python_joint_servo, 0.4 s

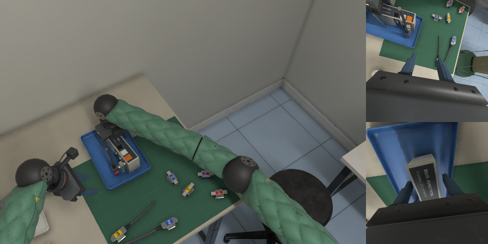R joints 77 15 -60 43 62 -98 28, 1072 -186 858, -2 0 -100, -9 -100 0, 76. L joints 97 30 -93 79 -58 72 -51, 901 20 1027, -11 -53 -84, -99 12 6, 50. Torso joints 590. Camera 386 155 2022, 40 -42 -82, -69 -72 3
right.servo_j([1.336, 0.256, -1.050, 0.744, 1.082, -1.708, 0.486])
right.gripper.move(0.076)
left.servo_j([1.695, 0.524, -1.626, 1.380, -1.007, 1.261, -0.884])
left.gripper.move(0.050)
torso.move(0.590)

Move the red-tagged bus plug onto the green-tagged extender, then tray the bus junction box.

right.servo_j([1.429, 0.258, -1.043, 0.751, 1.115, -1.801, 0.496])
